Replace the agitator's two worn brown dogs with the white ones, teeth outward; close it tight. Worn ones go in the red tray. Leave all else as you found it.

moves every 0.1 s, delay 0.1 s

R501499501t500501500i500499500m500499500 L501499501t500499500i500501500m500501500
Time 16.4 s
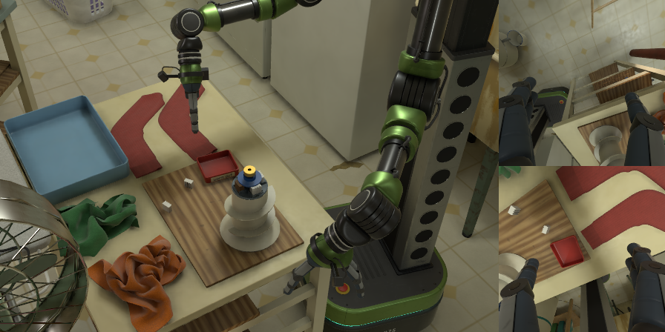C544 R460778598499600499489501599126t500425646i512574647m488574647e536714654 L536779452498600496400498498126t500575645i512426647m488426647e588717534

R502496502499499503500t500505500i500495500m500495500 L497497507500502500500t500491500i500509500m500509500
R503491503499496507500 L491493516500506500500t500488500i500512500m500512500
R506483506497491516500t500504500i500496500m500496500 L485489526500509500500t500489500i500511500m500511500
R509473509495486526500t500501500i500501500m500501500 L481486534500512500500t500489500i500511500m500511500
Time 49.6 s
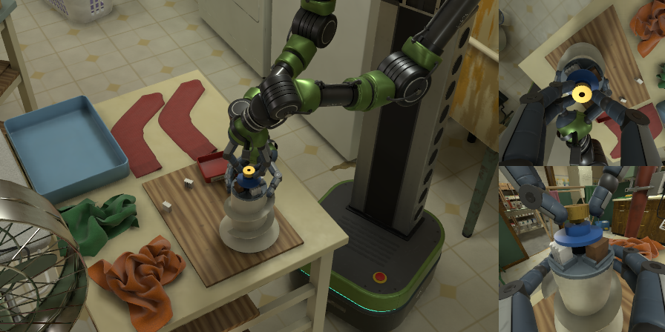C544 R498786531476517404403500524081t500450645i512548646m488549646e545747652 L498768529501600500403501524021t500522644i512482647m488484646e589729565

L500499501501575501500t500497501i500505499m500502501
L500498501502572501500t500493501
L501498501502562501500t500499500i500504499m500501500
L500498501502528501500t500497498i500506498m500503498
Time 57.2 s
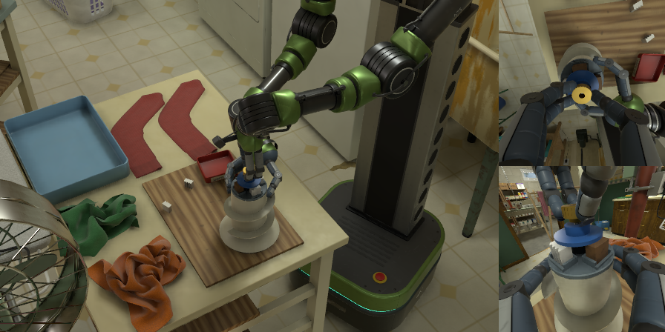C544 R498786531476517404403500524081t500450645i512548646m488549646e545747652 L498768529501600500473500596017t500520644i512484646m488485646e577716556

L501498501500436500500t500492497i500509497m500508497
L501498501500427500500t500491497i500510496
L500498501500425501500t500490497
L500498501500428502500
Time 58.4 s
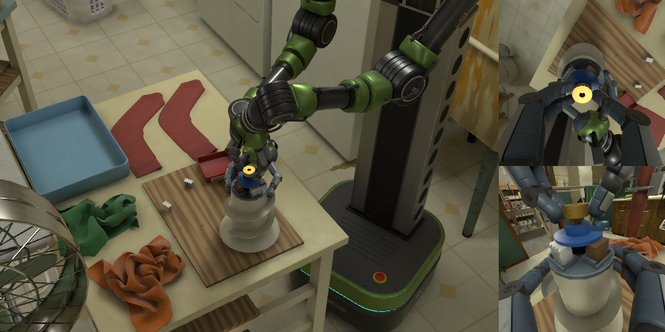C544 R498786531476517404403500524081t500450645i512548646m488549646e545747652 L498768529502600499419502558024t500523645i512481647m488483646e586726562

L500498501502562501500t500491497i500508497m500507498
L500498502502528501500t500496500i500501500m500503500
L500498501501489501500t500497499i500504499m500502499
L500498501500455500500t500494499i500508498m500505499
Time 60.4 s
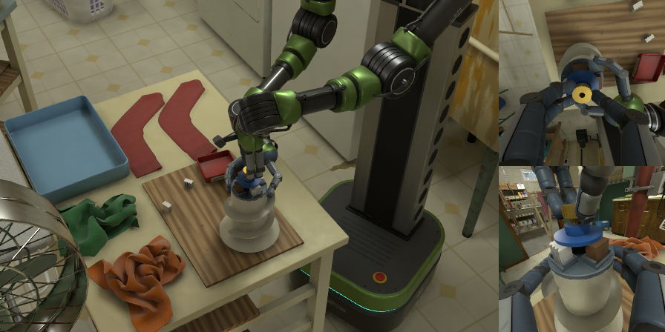C544 R498786531476517404403500524081t500450645i512548646m488549646e545747652 L498768529500600500471500596018t500520644i512483646m488485645e578717556

L501498501500437500500t500494499i500509498m500505499
L501498501500428501500i500508498m500504499
L500498501500425501500
L500499500500428501500t500493498
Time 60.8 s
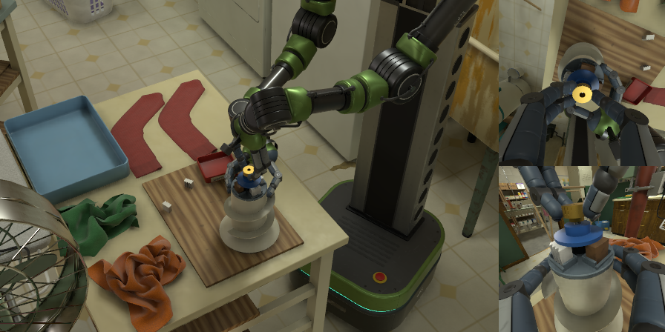C544 R498786531476517404403500524081t500450645i512548646m488549646e545747652 L498768529502600500426502567019t500521645i512484647m488486646e584724560

L500499500500438502500t500495498i500505498m500503499
L500499500500473502500t500498500i500502500m500501500
L500499500500511501500t500501500i500499500m500499500
L501499500500545500500t500502500i500498500m500498500
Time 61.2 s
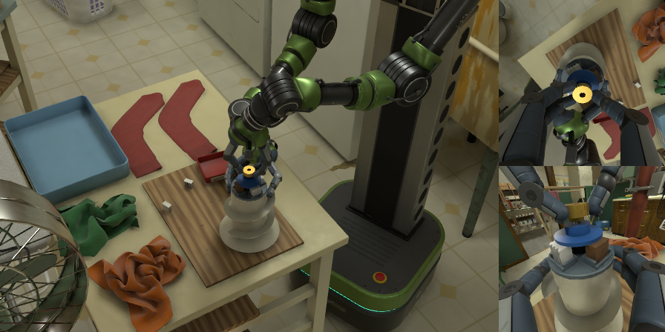C544 R498786531476517404403500524081t500450645i512548646m488549646e545747652 L498768529501600500400501507019t500521645i512484647m488485646e590730567

L501499500500563500500t500503500i500497500m500496500
L501499501500572501500t500503500
L500499501501575501500t500496501i500504500m500502501
L500498501502573501500t500496500
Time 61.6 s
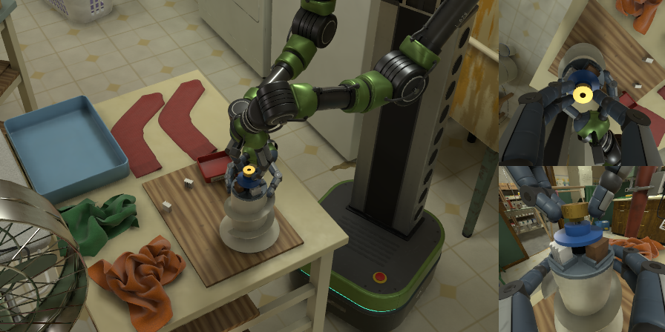C544 R498786531476517404403500524081t500450645i512548646m488549646e545747652 L498768529502600499419502558025t500524645i512481647m488482646e586726562

L500498501502563501500t500495500m500504500
L500498501502528501500i500503499m500501499
L500498502501488501500t500493497i500507497m500504498
L501499501500455500500t500490496i500510496m500507497
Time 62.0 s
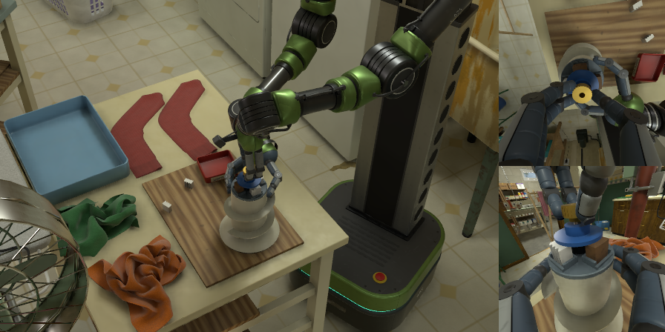C544 R498786531476517404403500524081t500450645i512548646m488549646e545747652 L498768529500600500473501596020t500521646i512483647m488485647e577716556

L501499501500436500500t500493497i500508497m500506498
L501498501500428500500t500492498i500509497m500507498
L501498501500425501500t500491497i500509497m500507498
Rt500532497i500476497m500476497 L501498501500427502500t500489496i500510496m500508497
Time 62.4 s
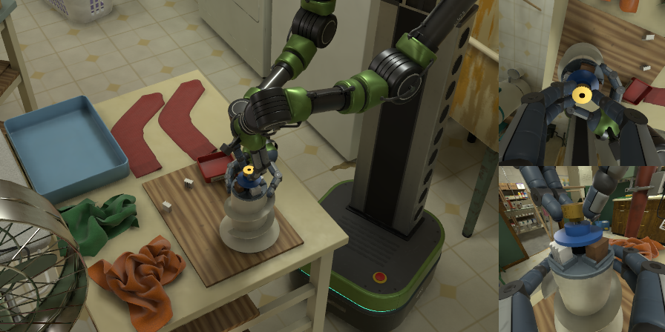C544 R498786531476517404403500524081t500450645i512548646m488549646e545747652 L498768529502600499426502567017t500520645i512484647m488486646e584724560

L500498500500437502500t500491497i500508497m500506498
L500498500500472502500t500497499i500502499m500502499
L500498500499511501500t500501500i500499500m500499500
L501498500499544501500t500502500i500498500m500497500
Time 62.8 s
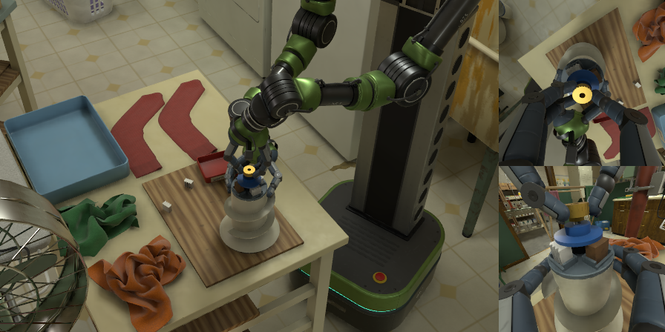C544 R498786531477517404403500524081t500451645i512548646m488549646e545747652 L498768529501600501400501507018t500520645i512485647m488486646e590730567

L501498500500563500500t500503500i500497500m500496500
L501499500500572500500t500503500i500496500m500496500
L500499500501575501500t500501500i500503500m500499500
L500499500502573501500t500495499i500505499m500504499
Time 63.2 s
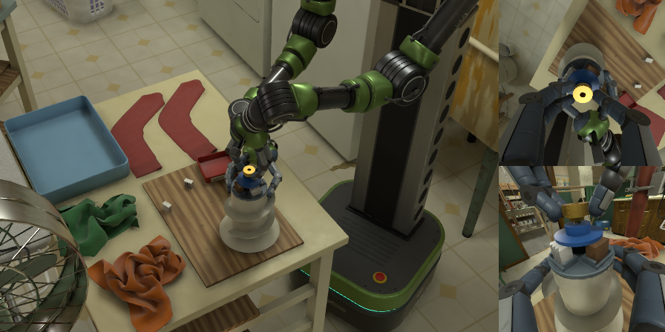C544 R498786531477517404403500524081t500451645i512549646m488549646e545747652 L498767529502600499419502558025t500524645i512481647m488482646e586726562

L500498501502563501500t500490497i500509497m500508498
L500498502502528501500t500496500i500503500m500503500
L501498502501488501500t500498499i500503499
L501498501500455500500t500494498i500507498m500504499
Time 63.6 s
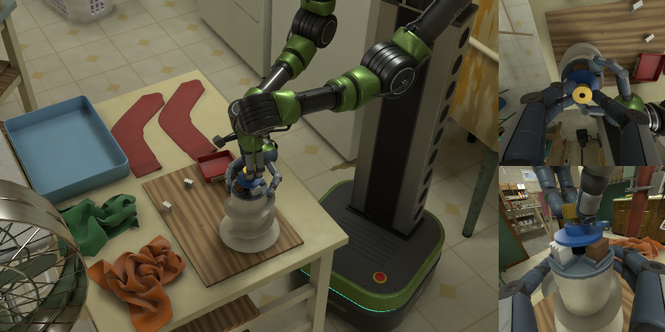C544 R498786531477517404403500524081t500451645i512548646m488549646e545747652 L498768529501600500473501596020t500521645i512484646m488484646e577716556

L501499501500436500500t500489496i500511496m500509496
L501499501500427500500
L501499501500424501500i500510496m500508497
L500498501500427502500t500489497
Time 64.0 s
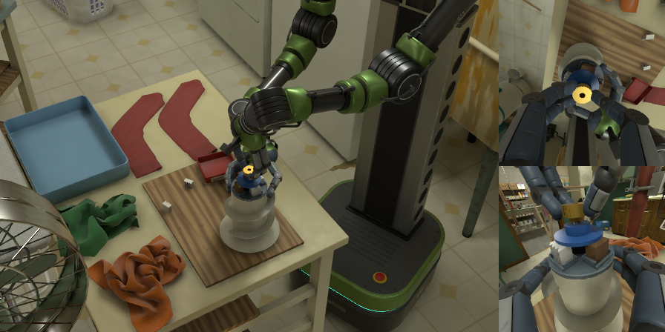C544 R498786531477517404403500524081t500451645i512548646m488549646e545747652 L498767529502600500420502559017t500520644i512486646m488486645e586726562

L500498500500434502500
L500498500499453502500i500509497
L500498500499473502500
hold
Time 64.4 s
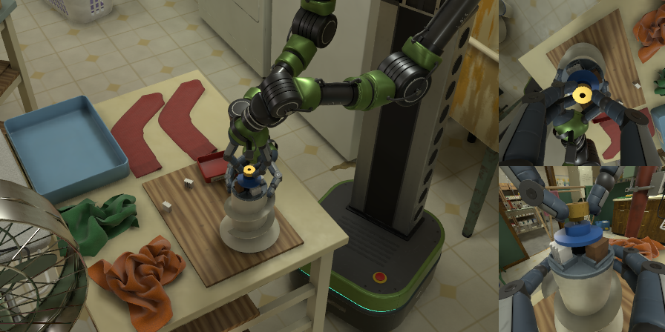C544 R498786531477517404403500524081t500451645i512548646m488549646e545747652 L498767529501600501400501502017t500520645i512486646m488486645e590730567

hold
hold
hold
L501499500500518500500t500492497i500508497m500506498
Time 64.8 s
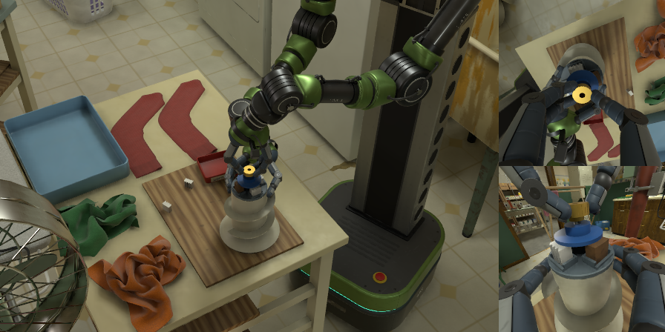C544 R498786531477517404403500524081t500451645i512548646m488549646e545747652 L498767529500600500400500492017t500520645i512486646m488486646e591731568

L501499501500538500500t500497499i500503499m500502499
L501499500500557500500t500501500i500499500m500499500
L501499500500568500500t500502500i500498500m500498500
L500499501501574500500t500503500i500497500m500496500
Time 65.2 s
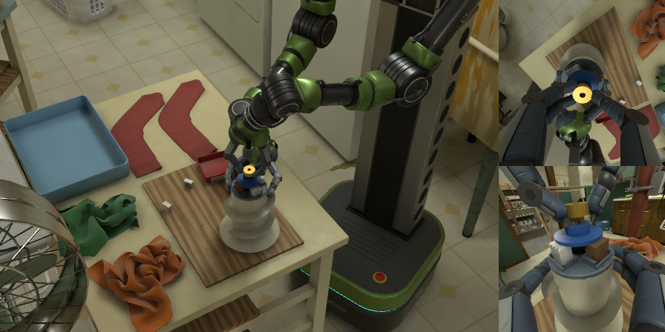C544 R498786531477517404403500524081t500451645i512548646m488549646e545747652 L498767529501600499405501531020t500522645i512484647m488485646e588728564

L499499501501576501500t500499500i500502499m500500501
L499499501502573501500t500493498i500506498m500504499
L499499501502562501500t500488497i500511497m500509498
L500499502502527501500t500488496i500511496m500509497
